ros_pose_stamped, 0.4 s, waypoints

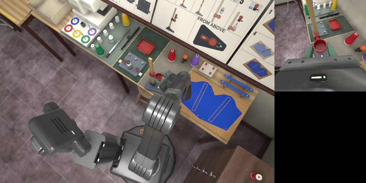R -4 479 209, -68 41 -61, 51 86 1, 44. Base. Camera 118 81 1255, -20 25 -95, 94 31 -11
pose: {position: {x: -0.0041, y: 0.4791, z: 0.2094}, orientation: {x: -0.236, y: -0.865, z: -0.120, w: 0.426}}
gripper: {position: 0.0437}
base: {forward: 0.0000, left: 0.0000, turn_left: 0.000}

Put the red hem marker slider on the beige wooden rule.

pose: {position: {x: -0.0029, y: 0.4792, z: 0.2038}, orientation: {x: -0.236, y: -0.865, z: -0.120, w: 0.426}}
gripper: {position: 0.0587}
base: {forward: 0.0002, left: 0.0001, turn_left: 0.000}
